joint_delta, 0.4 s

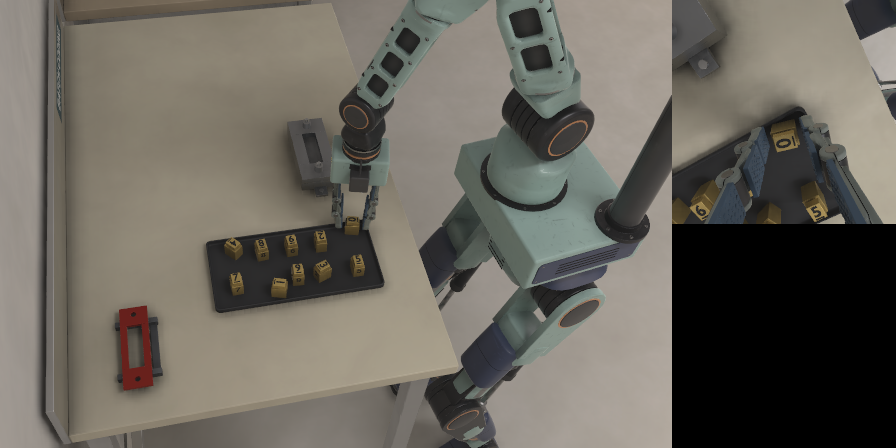R joints -7 21 -30 144 32 20 -119, 295 -101 42, 0 0 -100, -93 38 0, 37. Torso joints 392. Base. Camera 683 683 1134, -25 -56 -79, -94 34 6

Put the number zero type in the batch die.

R499499499500499501501463 B500500500
